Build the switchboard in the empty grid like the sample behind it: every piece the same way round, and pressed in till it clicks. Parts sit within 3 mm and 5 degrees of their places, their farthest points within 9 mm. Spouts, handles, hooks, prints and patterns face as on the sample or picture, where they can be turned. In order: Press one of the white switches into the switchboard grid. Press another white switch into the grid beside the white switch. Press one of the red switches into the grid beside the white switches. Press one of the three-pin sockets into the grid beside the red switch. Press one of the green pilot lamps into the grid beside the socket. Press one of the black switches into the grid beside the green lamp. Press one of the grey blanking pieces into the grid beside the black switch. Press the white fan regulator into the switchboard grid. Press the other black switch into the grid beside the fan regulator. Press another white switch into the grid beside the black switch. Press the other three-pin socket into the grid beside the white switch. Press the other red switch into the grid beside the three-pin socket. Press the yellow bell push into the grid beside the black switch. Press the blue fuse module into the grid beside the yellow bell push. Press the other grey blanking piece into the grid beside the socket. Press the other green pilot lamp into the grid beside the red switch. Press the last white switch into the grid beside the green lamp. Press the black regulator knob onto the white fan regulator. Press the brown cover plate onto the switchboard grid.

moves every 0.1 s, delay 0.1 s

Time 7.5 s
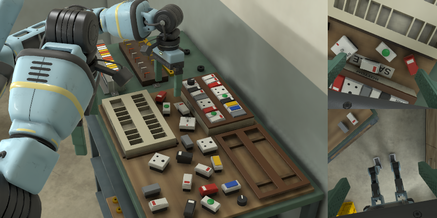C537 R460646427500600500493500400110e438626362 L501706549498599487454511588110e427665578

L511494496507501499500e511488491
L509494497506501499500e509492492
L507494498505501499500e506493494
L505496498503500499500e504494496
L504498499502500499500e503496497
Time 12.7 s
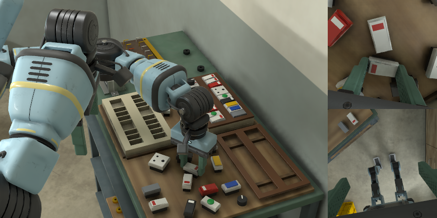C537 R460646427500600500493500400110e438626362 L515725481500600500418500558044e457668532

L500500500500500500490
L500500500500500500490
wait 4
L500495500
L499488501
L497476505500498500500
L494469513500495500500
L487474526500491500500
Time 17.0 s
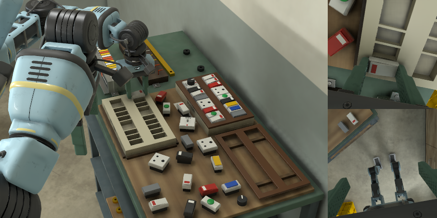C537 R460646427500600500493500400110e438626362 L475722563500600500406500465044e403664591

L500516500
L500517500
L500518500
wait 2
L500509500
L500501500500500501512
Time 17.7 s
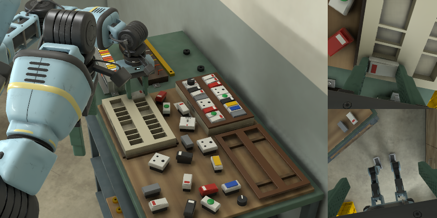C537 R459646426500600500493500400110e438626362 L475722563501600500406501465044e403664591

L500500500
L500499500
hold
hold
hold
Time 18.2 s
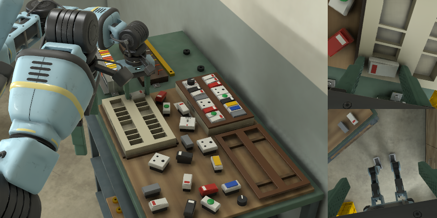C537 R460646427500600500493500400110e438626362 L475722563500600500406500466056e403664591

hold
L500495500
L502491499500498500500
L508488497500490500500
L513489495500483500500
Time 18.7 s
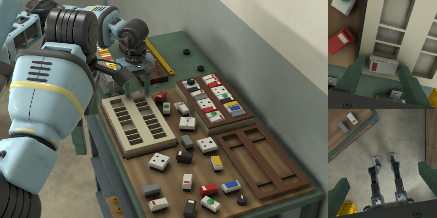C537 R460646427500600500493500400110e438626362 L476720563500600500407500464056e403664591

L518493493500476500500
L522498492500472500500
L523500492500470500500
L523500492500470500500e521499490
L523500491500470500500e521498489
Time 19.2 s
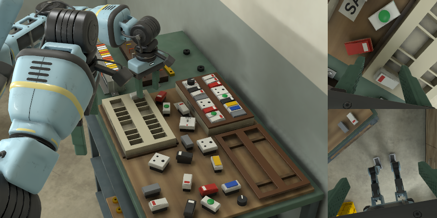C537 R460646427500600500493500400110e438626362 L485717559500600500431500428056e413664587

L523500491500470500500e522498488
L523500491500470500500
L523500492501470500500
L523500491501470500500
L522501491500470500500
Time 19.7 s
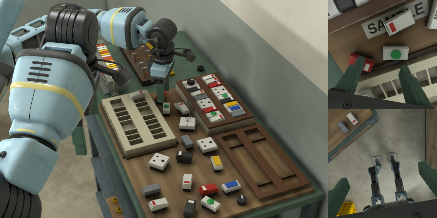C537 R460646427500600500493500400110e438626362 L498717555500600500480500402056e424664580

L522500492500470499500
L522500492500471499500
L519500493500475500500
L516500494500479500500
L510500496500487500500
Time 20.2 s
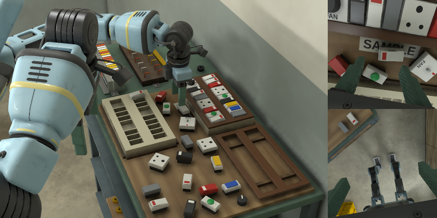C537 R460646427500600500493500400110e438626362 L509717550500600500532500405056e434664571

L505500498500494500500
hold
hold
hold
L500507498
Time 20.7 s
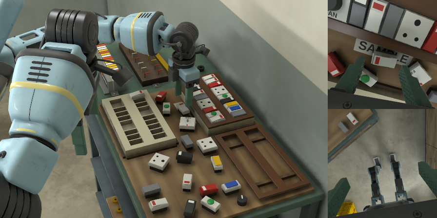C537 R460646427500600500493500400110e438626362 L512717549500600500544500410056e437664569

L500514497
L500517497500501500500
L500516498
L500512499
L500508500
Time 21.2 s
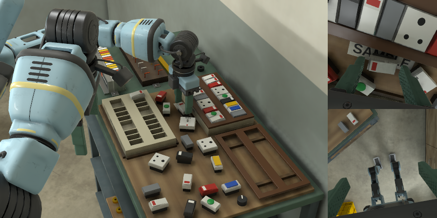C537 R460646427500600500493500400110e438626362 L512724548500600500543500410056e437667569

hold
hold
L500500500500500500460
L500500500500500500460
L500500500500500500460
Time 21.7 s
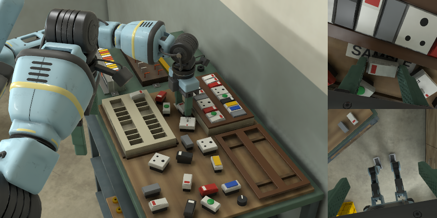C537 R460646427500600500493500400110e438626362 L512725548500600500543500410044e437668568

L500500500500500500490
L500500500500500500490
L500500500500500500490
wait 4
L500495500
L499488500
L498477501500503500500e499487502
L495471502500507500500
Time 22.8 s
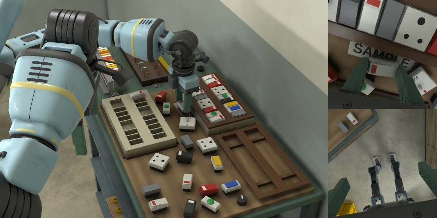C537 R460646427500600500493500400110e438626362 L511722548500600500543500410044e437667569

L489474503500515500500
L484484504500522500500
L481492505500526500500
L480498506500528500500
L479501506500529500500
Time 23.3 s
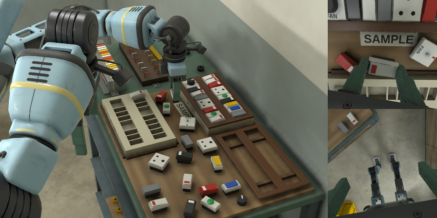C537 R460646427500600500493500400110e438626362 L504712550500600500509500400044e432662574

L479501505500528500500
L479500505500528500500
L480499506500529500500
L480500506500529500500
L480500505500528501500
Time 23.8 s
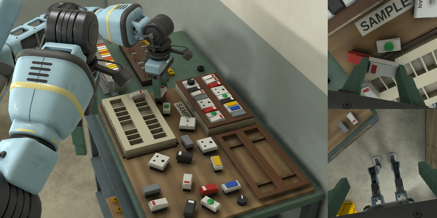C537 R460646427500600500493500400110e438626362 L493712553501600500456501410044e422663581

L480500505500528501500
L479500505500529500500
L479500506499528500500e480497510
L480500505499527500500
L484500504500523500500
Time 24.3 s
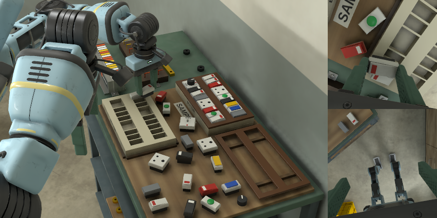C537 R460646427500600500493500400110e438626362 L482712556501600500417500444044e412663587

L487501504500519500500
L492502503500512501500
L496502501500505501500
L499502500500502500500
hold
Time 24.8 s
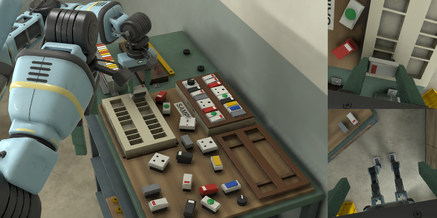C537 R460646427500600500493500400110e438626362 L477713558500600500406500466044e407663589

L500500500
hold
L500501500
L500506500
L500511500
L500512499
L500510499
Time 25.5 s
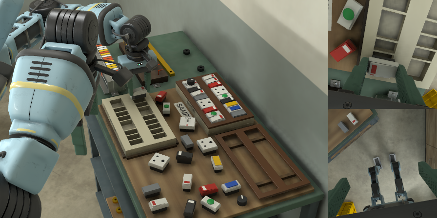C537 R460646427500600500493500400110e438626362 L477716558500600500406500466044e406663589

L500509500
L500510500
L500512500
L500513500
L500513500
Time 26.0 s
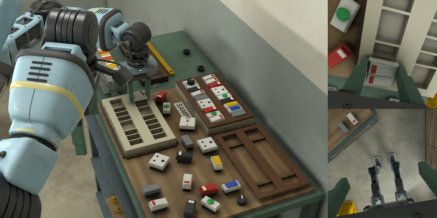C537 R460646427500600500493500400110e438626362 L477721558500600499406500466044e406665589

L500515500
L500517500
L500517500
hold
hold
L500509500
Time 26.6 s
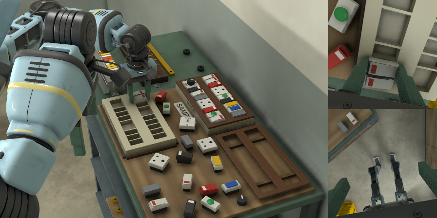C537 R460646427500600500493500400110e438626362 L477722558501600500406501466044e407665589

L500501500500500501512
L500500500
L500499500
hold
hold
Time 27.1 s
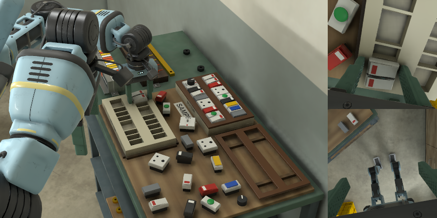C537 R460646427500600500493500400110e438626362 L477722558500600500406500466056e407665589

hold
hold
L500495500
L501490501500498500500
L506487502500492500500
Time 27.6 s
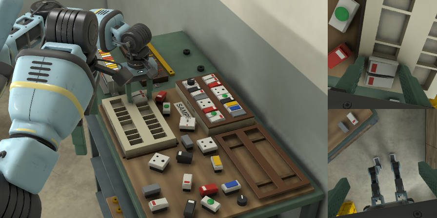C537 R460646427500600500493500400110e438626362 L477721558500600500406500466056e407665589

L511488504500485500500
L514493507500479500500
L516498508500476500497e510496496
L517500508500475500500
L518500508500474500500
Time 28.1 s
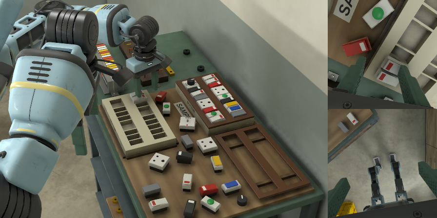C537 R460646427500600500493500400110e438626362 L484717561500600500423500436053e410664588

L517501508500474500500
L517500508501475500500
L515500507501478500500
L512500506500483500500
L507500504500489499500
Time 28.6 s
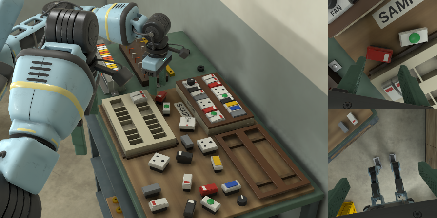C537 R460646427500600500493500400110e438626362 L493717564500600500458500409053e417664584

L504500502500494499500
hold
hold
hold
L500502500500502500496
L500504500500504500500
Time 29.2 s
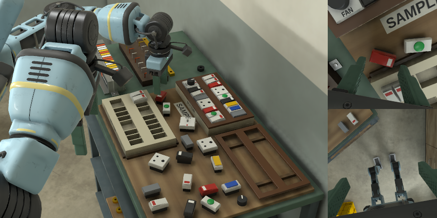C537 R460646427500600500493500400110e438626362 L494717565501600500465500406053e419664583

L500508499501504500500
L500512499501503500500
L500514499500502500500
L500514500
L500511500
